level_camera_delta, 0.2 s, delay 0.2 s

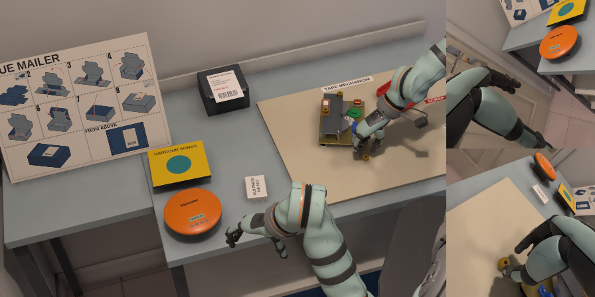R 254 1179 1119, 0 100 1, -97 0 -23, 12, tips 13 22 105, 13 57 105, 5 36 62. L -16 1028 740, 0 100 0, 92 0 -40, 81, tips 13 10 103, 18 -89 104, 3 -89 105. Base. Camera 1222, -6 71 70, 100 8 0

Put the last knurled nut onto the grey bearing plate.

R501513500499499500501t500501500i500500500m500500500 L500500500500500500500 B500500500
